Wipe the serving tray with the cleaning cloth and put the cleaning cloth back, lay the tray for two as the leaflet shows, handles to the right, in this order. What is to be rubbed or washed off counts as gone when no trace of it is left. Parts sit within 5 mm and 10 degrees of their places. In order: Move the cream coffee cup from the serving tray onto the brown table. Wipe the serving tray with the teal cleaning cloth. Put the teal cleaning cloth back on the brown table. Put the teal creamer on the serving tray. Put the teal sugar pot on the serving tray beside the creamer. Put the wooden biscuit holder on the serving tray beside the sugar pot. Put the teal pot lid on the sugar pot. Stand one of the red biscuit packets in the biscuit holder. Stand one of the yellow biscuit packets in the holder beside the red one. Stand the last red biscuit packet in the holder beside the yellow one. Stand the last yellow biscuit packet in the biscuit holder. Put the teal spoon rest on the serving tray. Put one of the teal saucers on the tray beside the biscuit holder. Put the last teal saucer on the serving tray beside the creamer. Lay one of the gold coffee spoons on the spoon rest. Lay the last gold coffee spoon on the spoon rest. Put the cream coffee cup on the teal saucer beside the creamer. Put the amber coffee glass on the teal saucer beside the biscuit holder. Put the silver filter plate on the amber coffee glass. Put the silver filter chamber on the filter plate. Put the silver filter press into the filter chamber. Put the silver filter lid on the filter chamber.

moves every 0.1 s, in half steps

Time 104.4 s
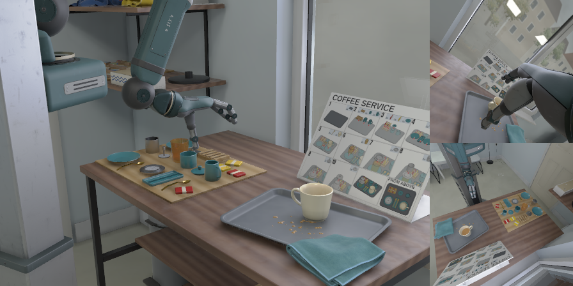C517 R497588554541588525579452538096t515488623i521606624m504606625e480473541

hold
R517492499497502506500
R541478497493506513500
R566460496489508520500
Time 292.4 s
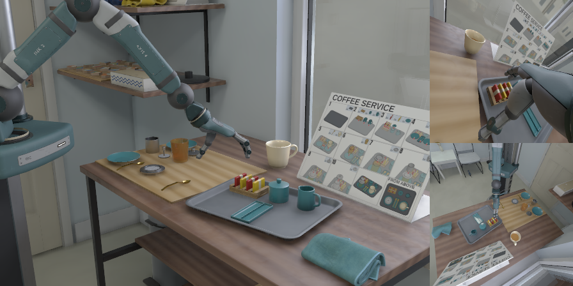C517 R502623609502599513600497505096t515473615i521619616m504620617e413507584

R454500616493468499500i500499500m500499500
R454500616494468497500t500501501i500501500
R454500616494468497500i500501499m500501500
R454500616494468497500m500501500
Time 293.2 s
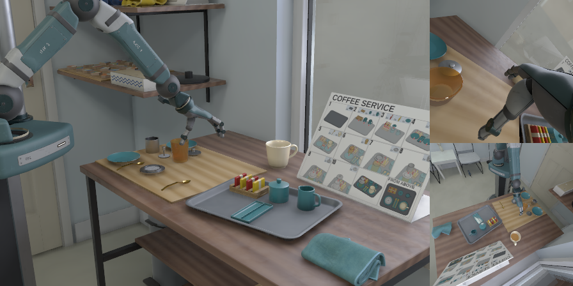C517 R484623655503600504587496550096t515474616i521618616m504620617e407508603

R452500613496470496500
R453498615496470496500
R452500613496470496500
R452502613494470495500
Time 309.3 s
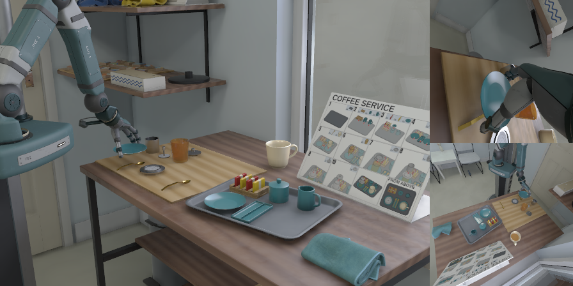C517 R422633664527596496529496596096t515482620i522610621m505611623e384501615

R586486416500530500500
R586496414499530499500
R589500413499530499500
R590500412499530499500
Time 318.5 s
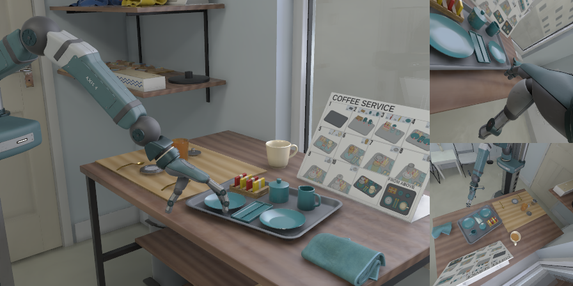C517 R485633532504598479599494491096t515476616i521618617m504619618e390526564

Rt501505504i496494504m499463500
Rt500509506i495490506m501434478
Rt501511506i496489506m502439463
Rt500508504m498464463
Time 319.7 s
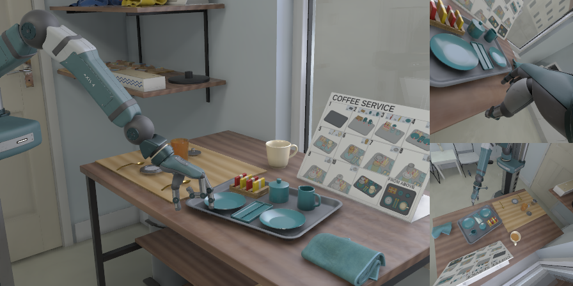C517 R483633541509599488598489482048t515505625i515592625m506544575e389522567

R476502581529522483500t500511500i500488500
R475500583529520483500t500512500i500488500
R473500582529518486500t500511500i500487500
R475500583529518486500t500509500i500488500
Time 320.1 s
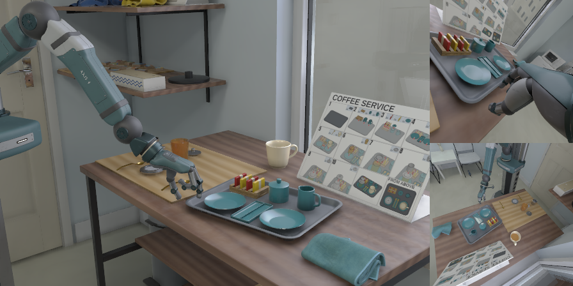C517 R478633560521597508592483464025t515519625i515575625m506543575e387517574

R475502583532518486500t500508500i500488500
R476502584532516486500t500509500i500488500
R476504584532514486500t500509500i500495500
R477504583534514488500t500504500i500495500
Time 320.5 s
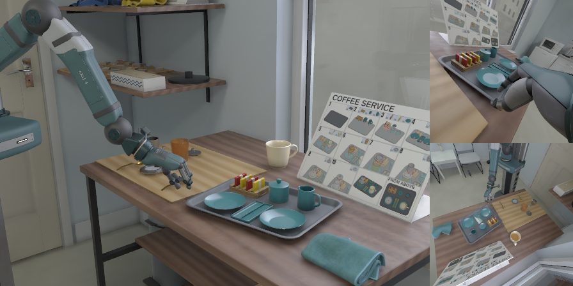C517 R473633578533590527585484449010t515529625i516564626m506543575e386515580

R475502583535514489500t500500499i500499500
R475502583535512489500t500504499i500493499m500500499
R476504584534510490500t500501500i500499500m501500500
R477504583535510492500t500504499i500496499m500500499
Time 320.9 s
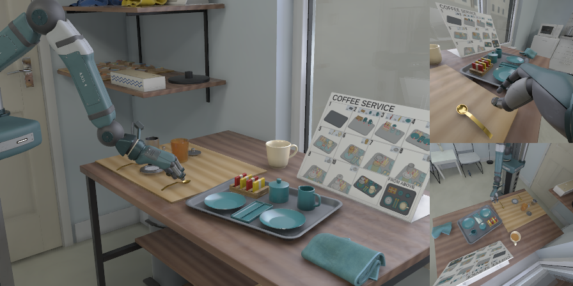C517 R468633595543579544579492439006t515531624i516560625m506543574e387515587

R479506576534508493500t500507498i501494498m500500497
R480506563528506493500t500501500i500501500m499500500
R489506541517504497500m500500501
R494504521508502500500
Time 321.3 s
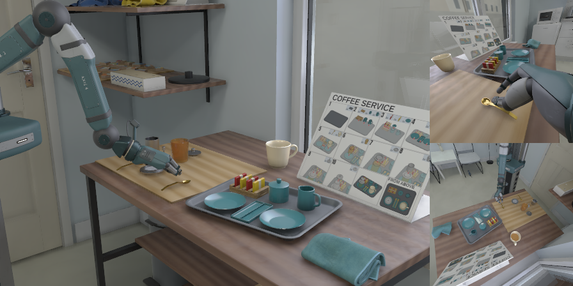C517 R465634606547569555576499435003t515534624i516559625m506543573e388517592

R499502510503500500500
hold
R500502503
hold
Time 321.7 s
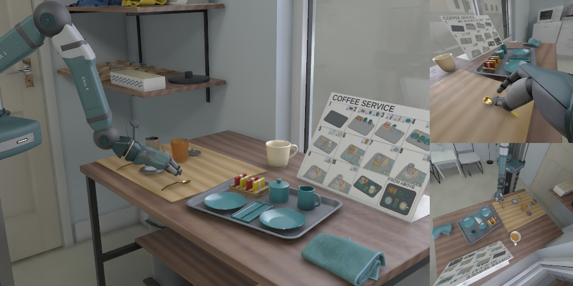C517 R465634607547568556576500435005t515533624i516561625m506544574e389518593

hold
R500502500
R500516503501500499500
R500532506
R500536506
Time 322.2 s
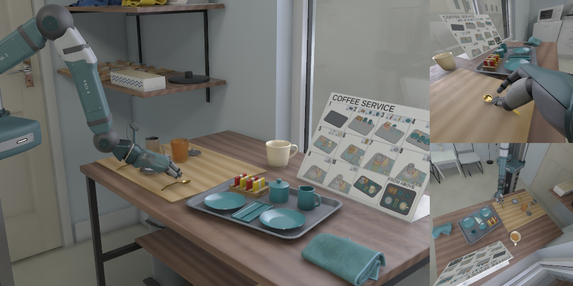C517 R465638608548568556576500435005t515533624i516561625m506544574e391521594

R500530503501500499500
R500520503
R500514500
R500508500
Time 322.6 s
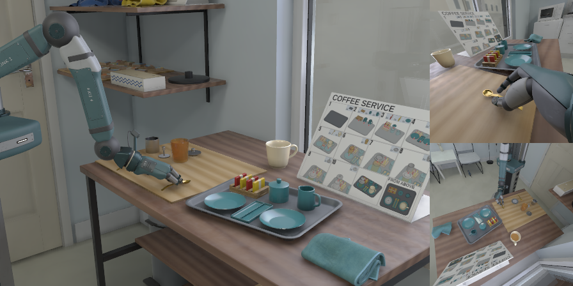C517 R465643609548567557576500435005t515533624i516561625m506544574e393525594

R499506499
hold
hold
Rt500504500i500496500
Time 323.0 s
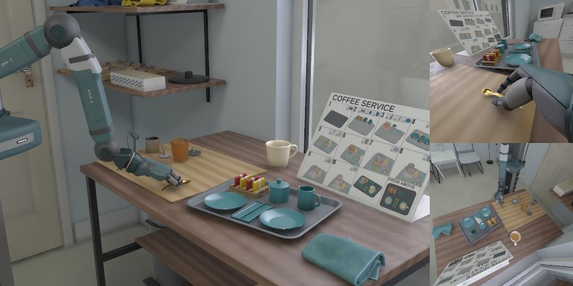C517 R465643609548567557576500435005t515533624i516561625m506544574e394526594

hold
Rt500504500i500496500
Rt500504500i501496500
R500500500i501496500
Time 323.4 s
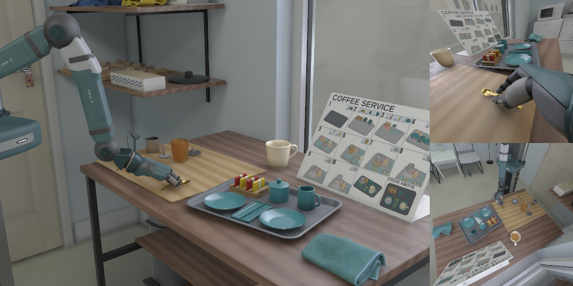C517 R465643609548567557576500435000t515537624i516557626m506544574e394526594

Rt500501500i500498500
Rt500502499i500497499m500500498
Ri500497498m500500497
Rt500505499i501495499m500500497
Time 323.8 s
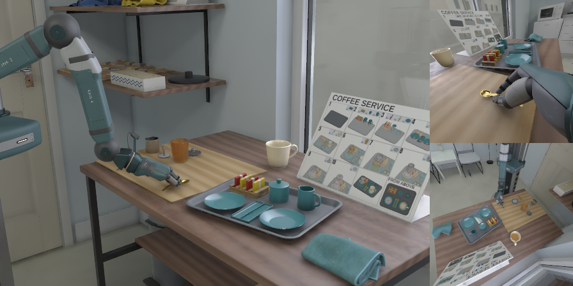C517 R465643609548567557576500435000t515536624i516556625m506544572e394526594

Rm500500497
Rm500500497
R500496500
R500482500
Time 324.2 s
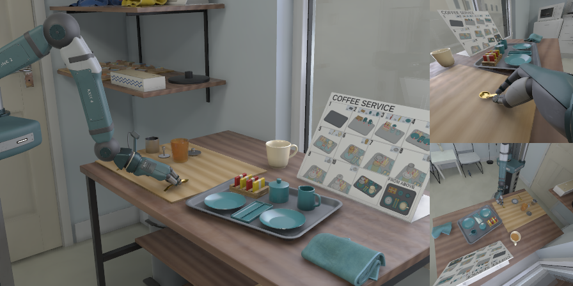C517 R465643609548567557576500435000t515537625i516556626m506544569e394525594

R503464497
R519456485497500503500
R540460469492502506500
R562470451488502508500
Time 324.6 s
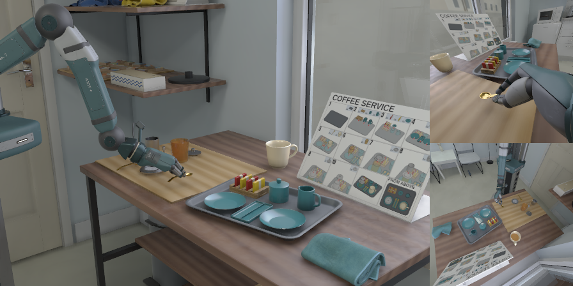C517 R471635604547570554576499435000t515537625i516556626m506544569e390519592

R576482439486502509500
R584490433485502510500
R584494431485500510500
R582496429485500510500
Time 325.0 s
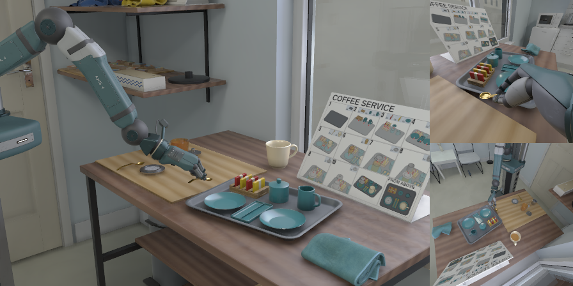C517 R488633591542579546576498434000t515537625i516556626m506544569e392522587

R582496429486498512500
R582498429486498512500t502504498
R582498429486498512500
R584498428486496512500
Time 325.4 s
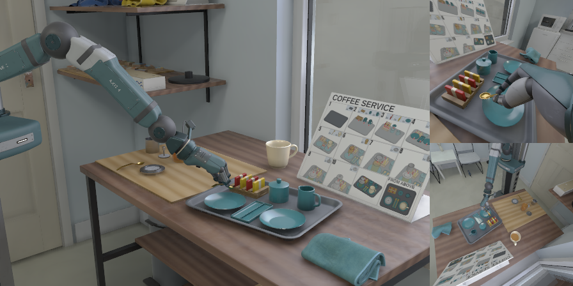C517 R503633579534585539576499436000t516537624i516556626m506544569e396531581

R582498429488496510500
R574500435489496509500
R565500445490496507500
R541500462495498506500
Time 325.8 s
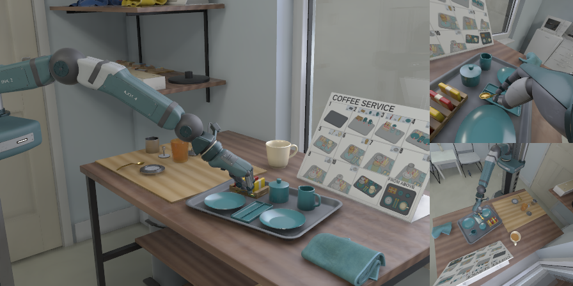C517 R518633566526591533579500438000t516537624i516556626m506544569e402547576

R521500481497498503500
R508498491
R504498496499500499500
hold
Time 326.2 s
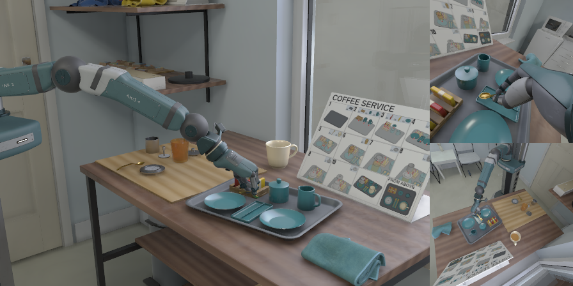C517 R521633563524592532579500439000t516537624i516556626m506544569e403552575

hold
hold
hold
hold
R497504497503504491500
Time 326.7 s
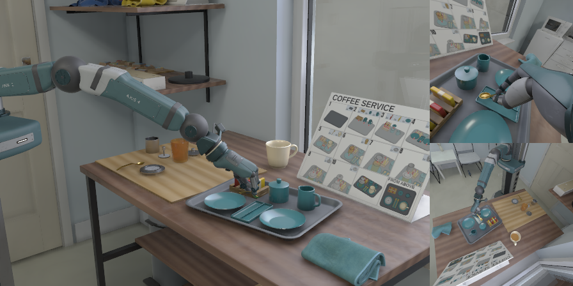C517 R521633563525592532579500439000t516537624i516556626m506544569e403552575

R493510496504508484500
R491516495505508483500
R494516497504506487500
R497522497
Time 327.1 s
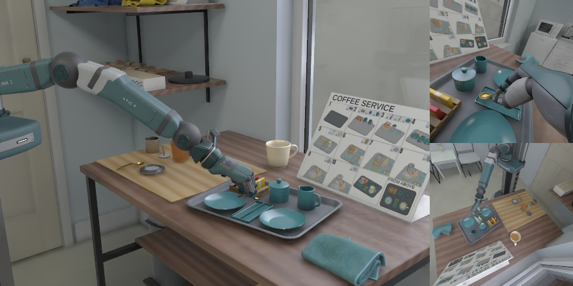C517 R520636562536587533576494435000t516537624i516556626m506544569e402550574

R499526499500502497500
R496528496
R494526495
R494518495t500503500i500495498
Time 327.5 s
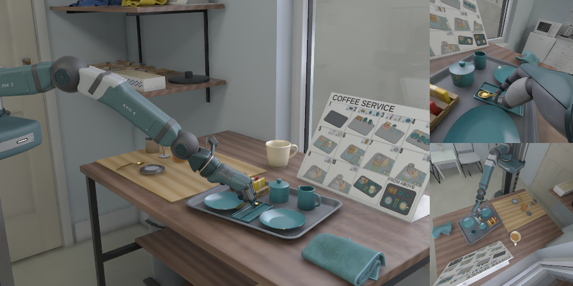C517 R519641562537587533575493434000t516537624i516556626m506544569e403553574

hold
hold
hold
hold
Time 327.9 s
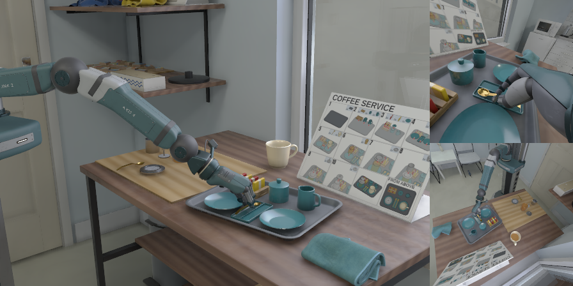C517 R519642561537587533575493434000t516536625i516555625m506544569e403553574

Ri500498499
Rt500501500i500499500
Rt500499500i500501500
Rt500496500i500503500
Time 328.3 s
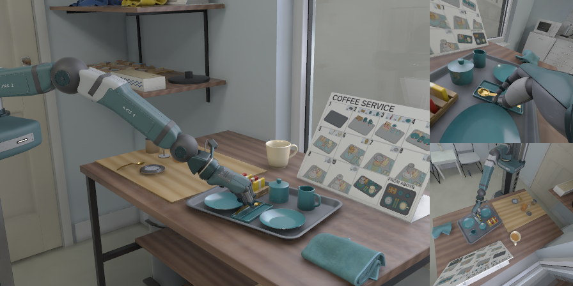C517 R519642561537587533575493434000t515535625i516556626m506544569e403553574

Rt500495500i499504500
hold
hold
Rt500497500i500501500
hold
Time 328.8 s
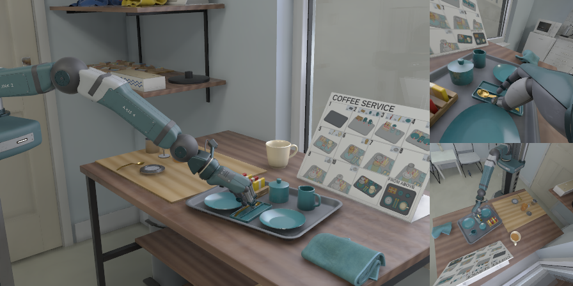C517 R519642561537587533575493434005t516532625i516559626m506544569e403553574

hold
R500498500t500498500
R500490500
R499478501
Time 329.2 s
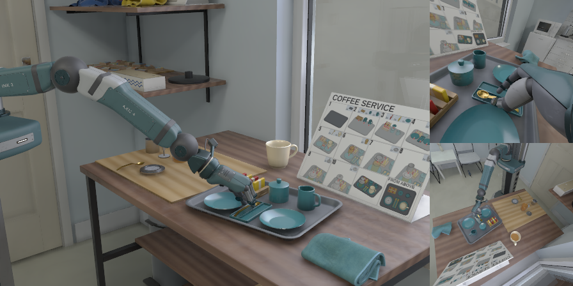C517 R519641561537587533575493434007t515530625i516559626m506544569e403552574

R488468510500498500500t500501500i500501500m500500501
R473462524t500502500m500500502
R450460541500496500500t500503500m500500502
R434460556500492500500m500500502
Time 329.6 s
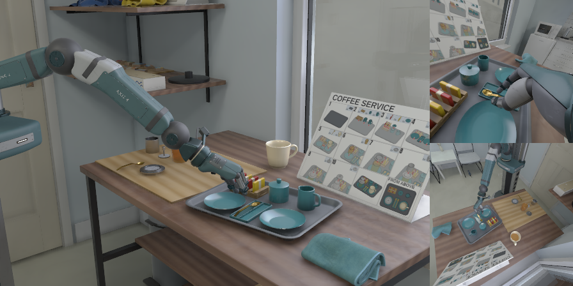C517 R512633567537587534576492436005t516532625i516560626m506544571e400541576

R424460566499492501500m500500502
R425460569500490503500i500501500m500500502
R425460569500490503500m500500502
R426460570501490501500m500500502
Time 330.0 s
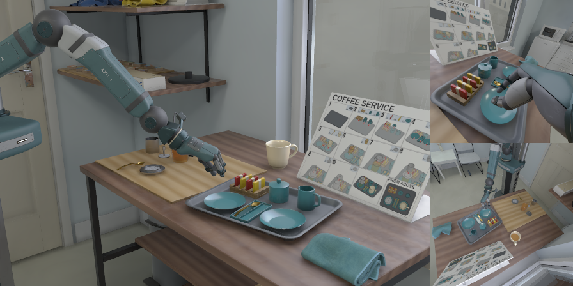C517 R496625581534587536581492441005t516533625i516561626m506544573e392523581

R425462569501490501500
R429464568501490501500
R442470556500490503500
R459478541500492503500
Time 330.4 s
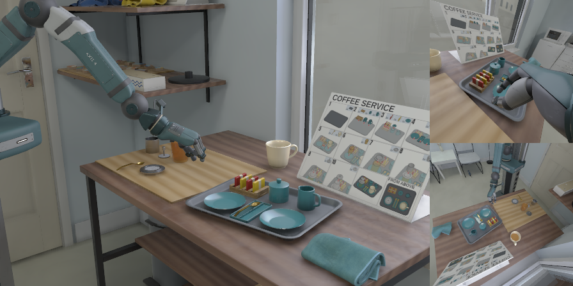C517 R483618592532587538584493446005t516533625i516561626m506544574e383510587

R478490523
R492498512
hold
hold
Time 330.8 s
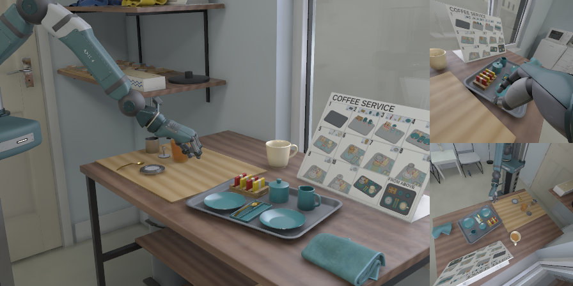C517 R481617595531587538585493447005t516533625i516561626m506544574e381508588

hold
hold
B503500500
B511500501
R501500499 B522500503
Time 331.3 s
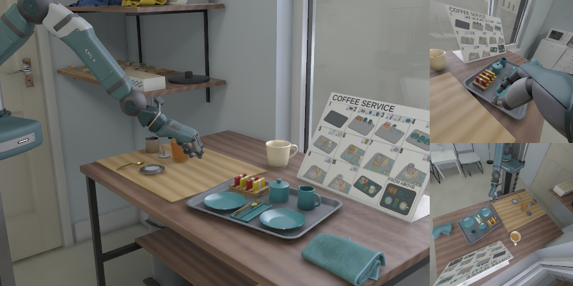C517 R483617594531587538585493447005t516533625i516561626m506544574e382508587

B535500504
B546500505
B555500506
B561501508
